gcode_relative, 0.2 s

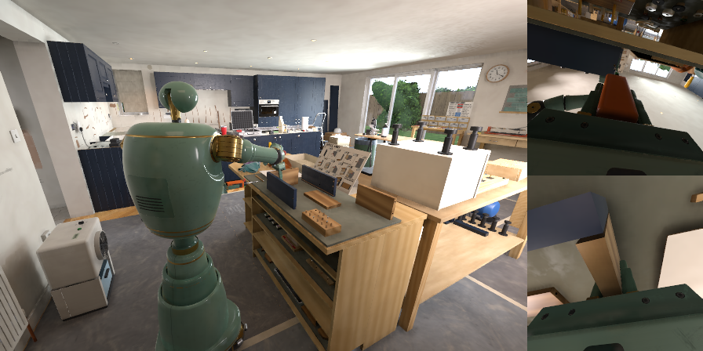R 638 -330 923, 11 -12 -99, 75 66 0, 18. L 431 -93 929, 66 -75 -1, 75 66 -1, 42. Base. Camera -758 -629 1431, 91 27 -32, 28 -96 -1

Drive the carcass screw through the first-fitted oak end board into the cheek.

T1 G91 G1 X0.0 Y0.0 Z0.0 A0.0 B0.0 C0.0 S0.1
T2 G91 G1 X0.0 Y0.0 Z0.0 A0.0 B0.0 C0.0 S31.8
